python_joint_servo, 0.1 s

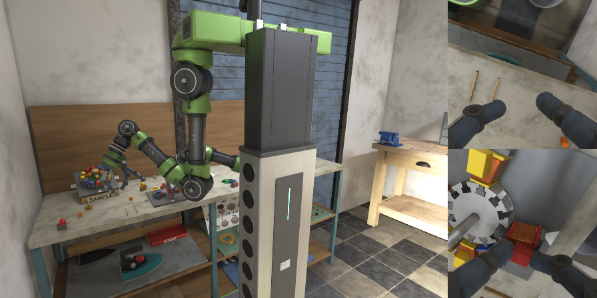R joints -64 7 103 -28 -63 -137, 356 236 66, 14 23 -96, -88 -42 -23, 56, tips 0 -16 146, 12 104 128, -12 12 144. L joints 43 -6 138 -36 -106 -137, 266 481 150, 0 0 -100, -24 97 0, 66, tips 0 21 145, 12 -104 128, -12 -21 147. Torso joints 631. Base. Camera -714 556 519, 84 -48 -23, -50 -87 -1
right.servo_j([-1.123, 0.115, 1.801, -0.487, -1.098, -2.391])
right.gripper.move(0.056)
right.move_thumb(0.000, -0.016, 0.146)
right.move_index(0.012, 0.104, 0.128)
right.move_middle(-0.012, 0.012, 0.144)
left.servo_j([0.752, -0.112, 2.405, -0.627, -1.846, -2.392])
left.gripper.move(0.066)
left.move_thumb(0.000, 0.021, 0.145)
left.move_index(0.012, -0.104, 0.128)
left.move_middle(-0.012, -0.021, 0.147)
torso.move(0.631)
base.move(0.000, 0.000, 0.000)

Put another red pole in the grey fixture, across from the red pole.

right.servo_j([-1.121, 0.111, 1.792, -0.488, -1.086, -2.371])
right.gripper.move(0.041)
right.move_thumb(0.000, -0.005, 0.143)
right.move_middle(-0.012, 0.000, 0.139)
left.gripper.move(0.065)
left.move_thumb(0.000, 0.021, 0.146)
left.move_index(0.012, -0.103, 0.129)
